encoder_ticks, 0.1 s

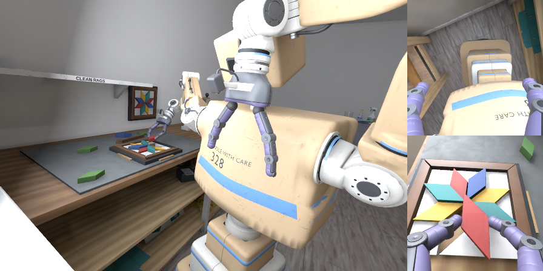R joints 38 134 -133 85 70 58 -172, 57 -627 858, 67 23 -71, 33 -94 0, 34, tips 0 -25 146, 0 25 147. L joints 162 13 -91 109 -74 65 -74, 228 97 1032, 0 0 -100, -1 -100 0, 126, tips 0 75 146, 0 -74 147. Torso joints 318. Base. Camera 504 311 1145, -64 -73 -24, -77 63 11
2481,3573,531,3019,2840,2708,88,34,0,-25,146,0,25,147,3886,2194,1011,3293,1204,2785,1201,126,0,75,146,0,-74,147,318,0,0,2048

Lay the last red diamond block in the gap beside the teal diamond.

2473,3573,530,3029,2838,2696,84,19,0,-20,144,0,16,145,3886,2194,1011,3293,1204,2785,1201,126,0,75,146,0,-74,147,318,0,0,2048
